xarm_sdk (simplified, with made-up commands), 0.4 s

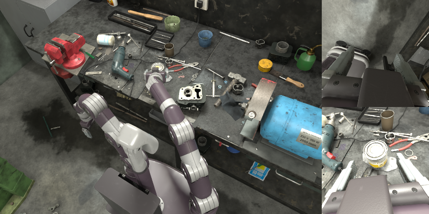R 483 317 735, 71 47 -52, 56 -83 0, 94. L 128 561 461, 0 0 -100, 98 21 0, 94. Camera -277 -301 1763, 45 37 -81, 54 -84 -8
right.set_servo_cartesian([483.2, 317.0, 735.0, 179.7, -58.7, 33.9])
right.set_gripper_position(850)
left.set_servo_cartesian([127.8, 561.2, 461.0, -179.9, 0.1, 101.9])
left.set_gripper_position(850)

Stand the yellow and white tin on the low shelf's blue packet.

right.set_servo_cartesian([489.8, 321.4, 730.3, 180.0, -58.6, 33.8])
left.set_servo_cartesian([127.8, 561.2, 461.1, -179.9, 0.0, 101.9])
